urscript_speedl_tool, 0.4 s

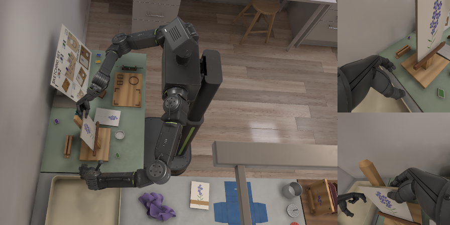R -229 1422 661, 14 51 -85, -97 25 0, 1, tips 13 30 104, 20 44 105, 5 44 105, -8 36 47, -17 34 44. L -174 1543 431, 30 88 38, 94 -22 -24, 58, tips 12 -4 105, 20 -74 105, 5 -75 105, -9 -34 55, -18 -33 50. Base. Camera 1712, 13 89 44, 99 -14 0

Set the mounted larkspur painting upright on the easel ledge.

speedl(in_tool([0.000, 0.000, 0.000, 0.00, 0.00, 0.00]), a=5) # right
rq_move(236) # right
set_thumb([-0.008, -0.041, 0.016]) # right
set_index([0.006, 0.028, 0.010]) # right
set_middle([0.002, 0.021, 0.007]) # right
set_ring([0.000, 0.000, 0.000]) # right
set_little([0.000, 0.000, 0.000]) # right
speedl(in_tool([0.000, 0.000, 0.000, 0.00, 0.00, 0.00]), a=5) # left
rq_move(72) # left
set_thumb([0.000, 0.000, 0.000]) # left
set_index([0.000, 0.000, 0.000]) # left
set_middle([0.000, 0.000, 0.000]) # left
set_ring([0.000, 0.000, 0.000]) # left
set_little([0.000, 0.000, 0.000]) # left
set_base([0.000, 0.000, 0.000])
